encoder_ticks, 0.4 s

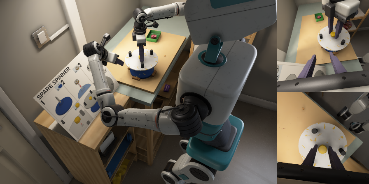R joints 99 35 -92 89 -83 93 -163, 505 -170 982, 0 0 -100, -60 80 0, 42. L joints 66 13 -37 77 -105 93 -34, 562 -14 1030, 8 -64 -77, -99 -13 0, 53. Torso joints 355. Base. Camera -69 655 1783, 40 -54 -74, -83 -55 -5
3175,2446,1001,3060,1108,3105,194,42,2794,2195,1631,2928,854,3109,1657,53,355,0,0,2048

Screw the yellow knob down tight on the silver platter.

3175,2445,1001,3060,1108,3106,196,18,2794,2196,1632,2929,854,3109,1657,53,355,0,0,2048
